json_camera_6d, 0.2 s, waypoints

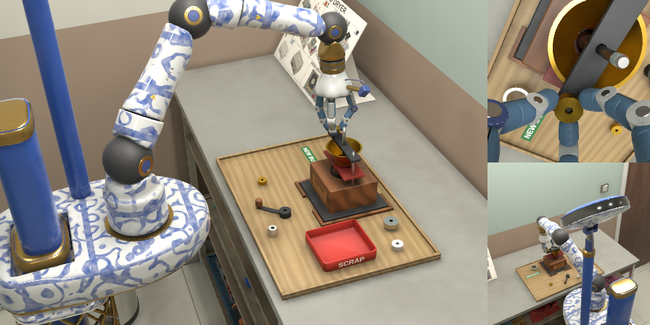R 223 -87 1733, 9 88 47, -96 21 -20, 20, tips 0 -18 147, 16 9 147, -15 8 147. Base. Camera 1115, -6 -82 -57
{"arm": {"position": [0.223, -0.087, 1.733], "rotation": [0.279, 0.432, -0.858, -0.956, 0.210, -0.205], "gripper": 0.020, "thumb": [0.000, -0.018, 0.147], "index": [0.016, 0.009, 0.147], "middle": [-0.015, 0.008, 0.147]}, "base": [0.000, 0.000, 0.000]}

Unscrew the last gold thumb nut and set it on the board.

{"arm": {"position": [0.223, -0.088, 1.733], "rotation": [0.316, 0.426, -0.848, -0.944, 0.228, -0.238], "gripper": 0.005, "thumb": [0.000, -0.009, 0.143], "index": [0.005, 0.003, 0.142], "middle": [-0.005, 0.003, 0.142]}, "base": [0.000, 0.000, 0.000]}
